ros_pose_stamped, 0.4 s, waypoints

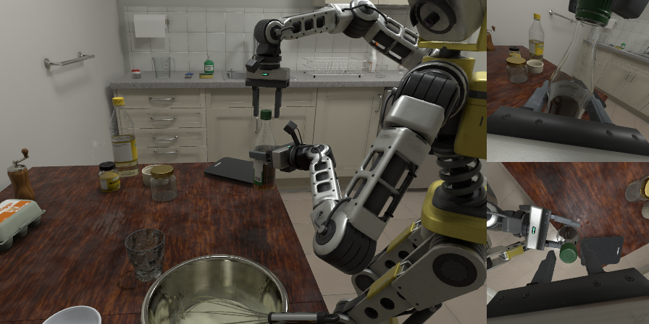R 441 115 1041, 0 0 -100, 96 26 0, 48. L 452 112 921, 95 -24 -18, -24 -97 0, 64. Camera -11 911 1261, 51 -77 -38, -83 -56 1
right_pose: {position: {x: 0.4409, y: 0.1150, z: 1.0406}, orientation: {x: -0.607, y: -0.795, z: -0.001, w: 0.002}}
right_gripper: {position: 0.0480}
left_pose: {position: {x: 0.4524, y: 0.1118, z: 0.9213}, orientation: {x: 0.761, y: -0.094, z: 0.637, w: 0.080}}
left_gripper: {position: 0.0643}

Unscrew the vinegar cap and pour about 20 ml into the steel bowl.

right_pose: {position: {x: 0.4405, y: 0.1154, z: 1.0411}, orientation: {x: -0.606, y: -0.795, z: -0.001, w: 0.001}}
right_gripper: {position: 0.0080}
left_pose: {position: {x: 0.4519, y: 0.1118, z: 0.9222}, orientation: {x: 0.760, y: -0.094, z: 0.638, w: 0.080}}
left_gripper: {position: 0.0543}
